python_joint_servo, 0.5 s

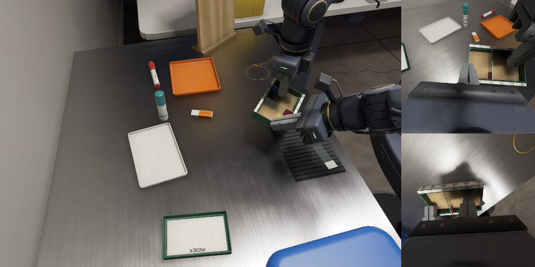R joints -8 18 0 105 -24 62 55, 428 -211 120, 1 -1 -100, -58 -82 0, 0. L joints -25 40 19 117 48 -31 118, 469 -113 104, 66 -46 -59, -57 -82 -1, 2. Torso joints 431. Camera 675 341 627, -4 -65 -76, -99 11 -4
right.servo_j([-0.134, 0.311, 0.004, 1.825, -0.414, 1.080, 0.963])
right.gripper.move(0.000)
left.servo_j([-0.429, 0.703, 0.329, 2.049, 0.839, -0.542, 2.056])
left.gripper.move(0.002)
torso.move(0.431)

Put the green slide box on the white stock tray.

right.servo_j([-0.128, 0.316, 0.003, 1.826, -0.410, 1.071, 0.956])
left.servo_j([-0.427, 0.703, 0.331, 2.049, 0.836, -0.543, 2.061])
left.gripper.move(0.000)
